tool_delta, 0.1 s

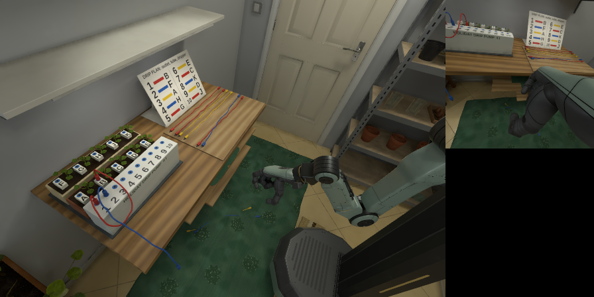R 210 701 448, -29 93 -24, -56 4 83, 33, tips 21 18 138, 22 89 132, 8 53 90, -13 49 79. Base. Camera 1613, 6 72 69, 100 -9 0

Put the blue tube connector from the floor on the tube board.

R453518516498496506489t502508490i501493498m500500501r500500500 B500500500
